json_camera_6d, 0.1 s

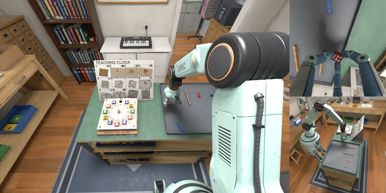R 164 40 756, 0 64 77, -97 -19 17, 25, tips 0 -19 146, 18 9 146, -19 10 146. Base. Head 0 50. Camera 702, 0 -64 -77
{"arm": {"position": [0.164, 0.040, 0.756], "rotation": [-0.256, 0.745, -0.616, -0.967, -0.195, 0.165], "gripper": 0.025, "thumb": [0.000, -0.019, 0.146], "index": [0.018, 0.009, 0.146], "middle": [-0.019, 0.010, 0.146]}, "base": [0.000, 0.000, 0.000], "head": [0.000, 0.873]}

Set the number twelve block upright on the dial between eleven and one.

{"arm": {"position": [0.100, 0.031, 0.759], "rotation": [-0.479, 0.674, -0.563, -0.878, -0.367, 0.307], "gripper": 0.010, "thumb": [0.000, -0.012, 0.143], "index": [0.006, 0.004, 0.141], "middle": [-0.007, 0.006, 0.141]}, "base": [0.000, 0.000, 0.000], "head": [0.002, 0.873]}
